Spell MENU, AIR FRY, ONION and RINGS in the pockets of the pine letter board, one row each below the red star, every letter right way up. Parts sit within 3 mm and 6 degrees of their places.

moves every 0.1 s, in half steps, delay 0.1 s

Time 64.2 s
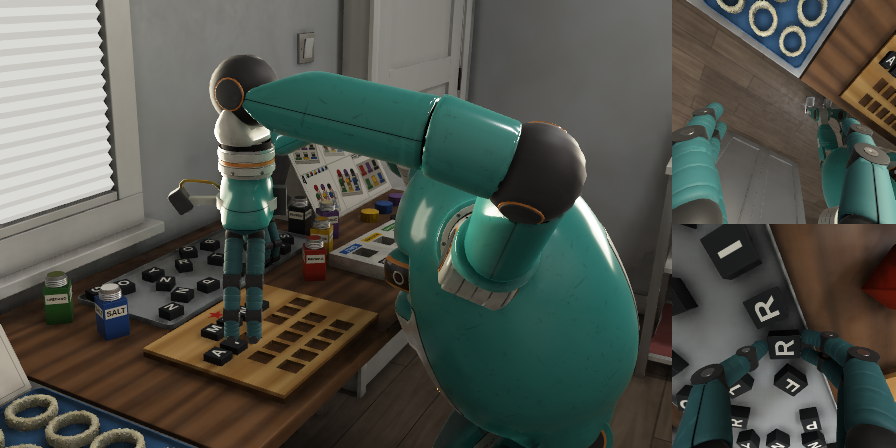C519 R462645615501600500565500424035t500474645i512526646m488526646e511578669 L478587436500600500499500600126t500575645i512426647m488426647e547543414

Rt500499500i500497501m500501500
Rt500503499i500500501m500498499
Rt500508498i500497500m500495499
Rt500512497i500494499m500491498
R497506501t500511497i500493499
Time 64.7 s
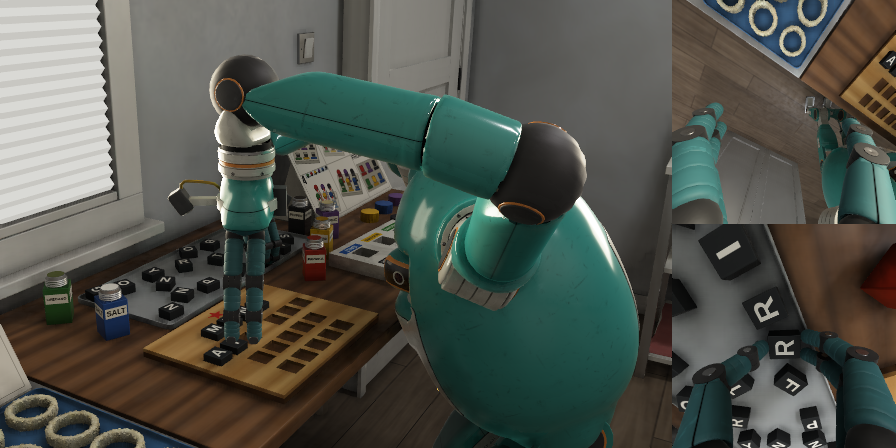C519 R462645615500600500565499424033t500475645i512526646m488525646e511578669 L478587436500600500499500600126t500575645i512426647m488426647e547543414

R497492501i500492499m500490498
R497476501e503488499
R500460494e500482496
R502454479500498500500t500510497e490484492
R504464448500494500500
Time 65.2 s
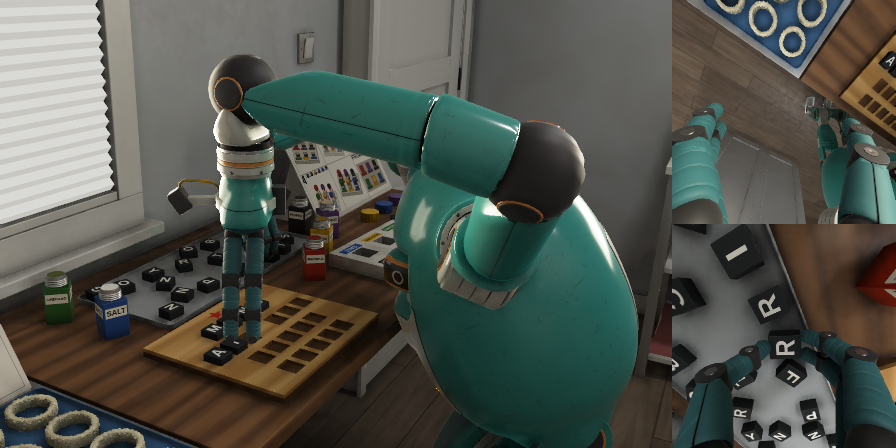C519 R461641615500600500565500424031t500477645i512526646m488525647e512575669 L478587437500600500499500600126t500575645i512426647m488426647e547543414

R505476413500492500500
R506482388500490500500
R508482374500486500500
R511484366500484500500
R509488364500482500500e406508402
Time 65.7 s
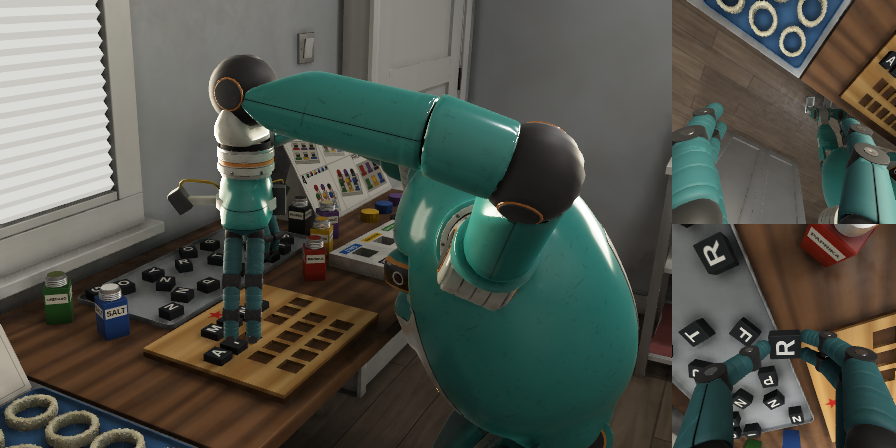C519 R463633590500600500571500430031t500477645i512526646m488525647e494578658 L478587437500600499499501600126t500575645i512426647m488426647e547543414

R510492362500482500500e414502392
R509496366498482499500e427502382
R509500364498482499500e437508378
R511502366498484499500e450506377
R511508377500488500500e464506384
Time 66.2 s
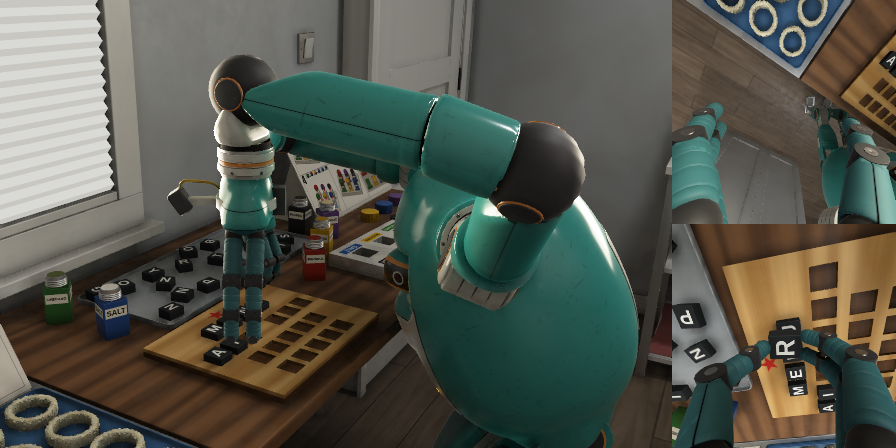C519 R465631557500600500581500441031t500477645i512526646m488525647e472580627 L478587437500600499499501600126t500575645i512426647m488426647e547543414

R508510393499490502500e478504394
R506520427
R502530458498496499500
R500528485498498499500
R499520497
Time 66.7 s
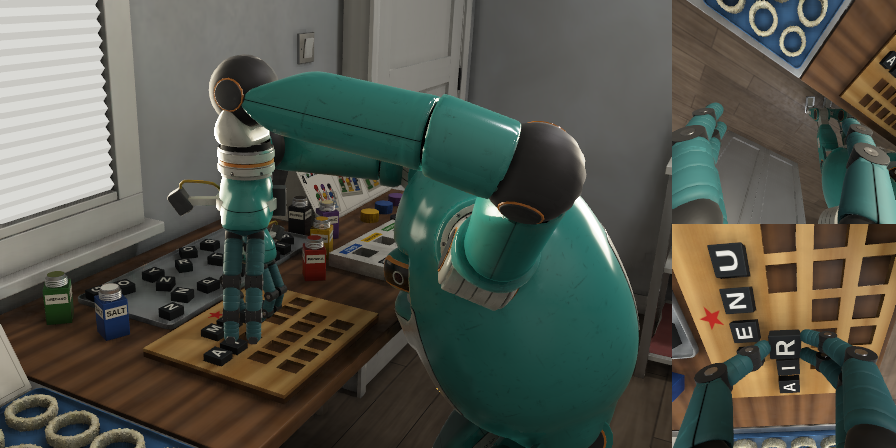C519 R467635529500600501586500449031t500477645i512526646m488525647e466582603 L478587436500600500499500600126t500575645i512426647m488426647e547543414

R500512500
hold
R500502500
hold
hold
hold
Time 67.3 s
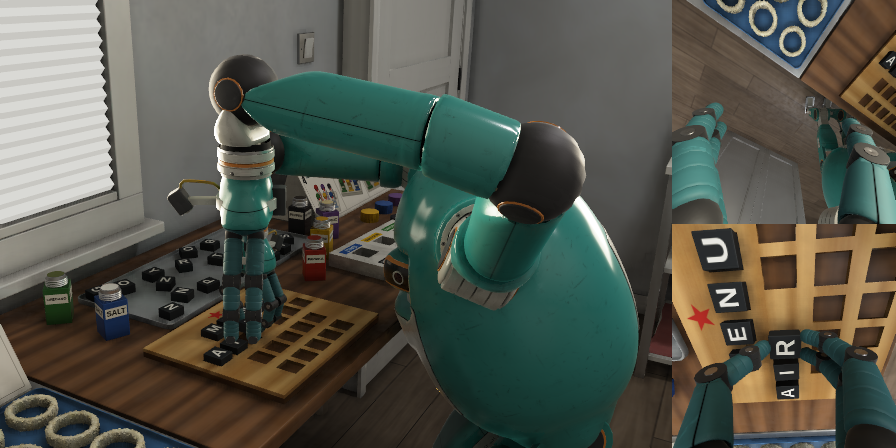C519 R467638528500600500586500450031t500477645i512526646m488525647e466584602 L478587437500600500499500600126t500575645i512426647m488426647e547543414

R497504497500498500500
R493510491500496500500
R493514491
R496516494
R499514497
R500512500t500507498i500494499m500493498
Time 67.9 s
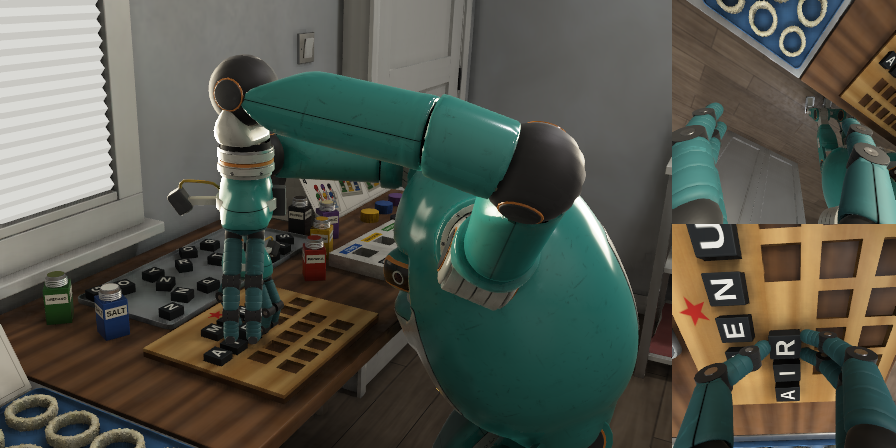C519 R466641527500600500587500451031t500477645i512526646m488525647e466586601 L478587436500600500499500600126t500575645i512426647m488426647e547543414

Rt500502499i500498499m500497499
R500500500t500499500i500501500m500501500
R500498500t500498500i500502500m500502500
Rt500497500i500504500m500504500
R500498500
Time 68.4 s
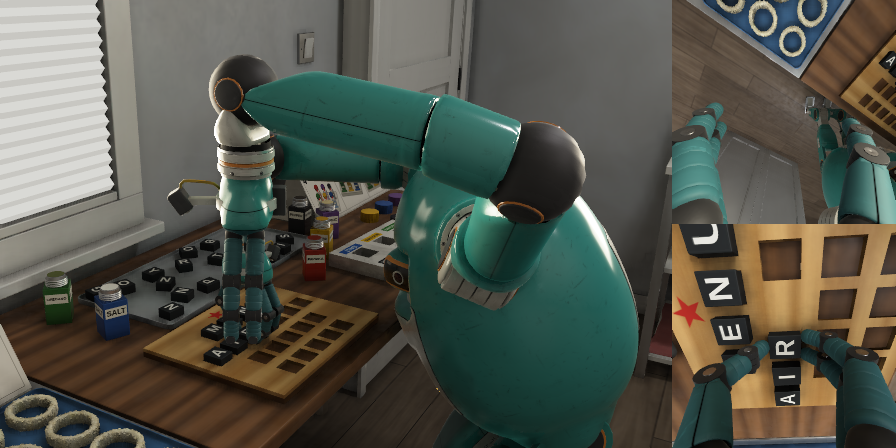C519 R466643527500600500587500451034t500475645i512526646m488526647e466587601 L478587437500600500499500600126t500575645i512426647m488426647e547543414

Rt500497500i500502500
Rt500497500i500499500
hold
R500498500i500499501
R500484500m500499500
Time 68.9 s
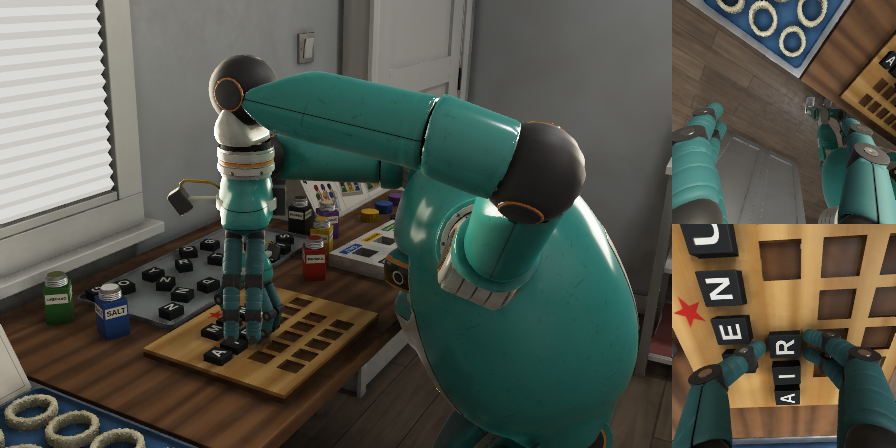C519 R466642527500600500587500451041t500471645i512528646m488529647e466586601 L478587437500600500499500600126t500575645i512426647m488426647e547543414

R499468504
R497462514500498500500
R494464530500496500500i500499500
R489472565500490500500t500504499i500497499m500497499
R483480597500484500500t500503500i500498500m500497500e517486593
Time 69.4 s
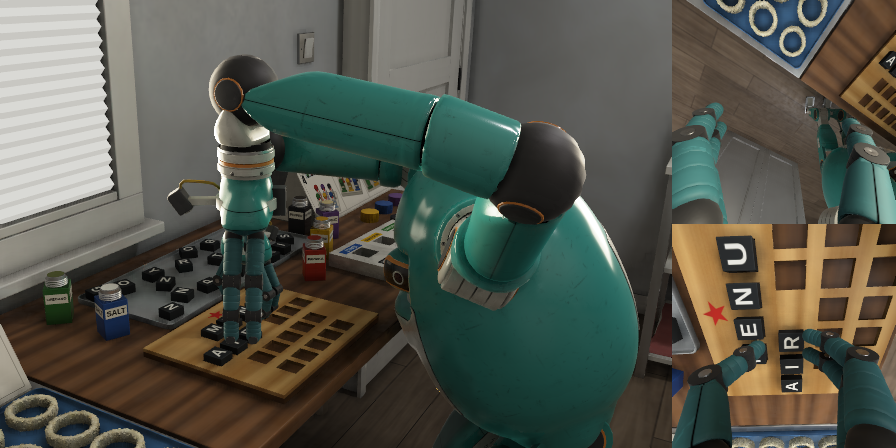C519 R465634532500600500588500453041t500470645i512528647m488529647e466583604 L478587436500600500499500600126t500575645i512426647m488426647e547543414

R479488623500480500500t500504499i500497499m500497499e530490620
R476490635500476500500t500499500i500500501m500500501e541494622
R475494638501472498500t500500501i500499500m500499500e553496620
R476500635503472499500
R475504637502472501500
